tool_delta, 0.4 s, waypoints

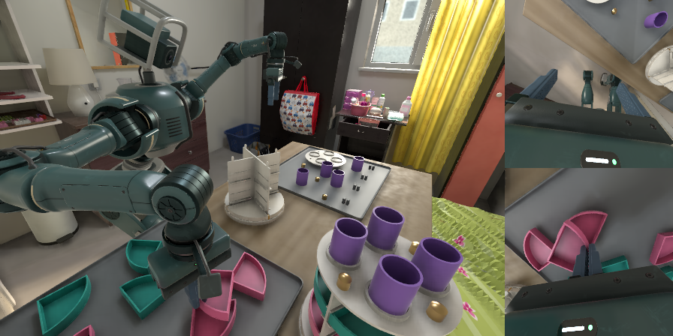R -87 370 241, -1 100 0, -74 -1 -67, 3. L 90 173 958, 0 100 0, -27 0 -96, 110. Base. Camera 1240, 1 46 89, 100 -2 0

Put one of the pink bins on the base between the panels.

R421378501501500464497 L500500500 B500500500
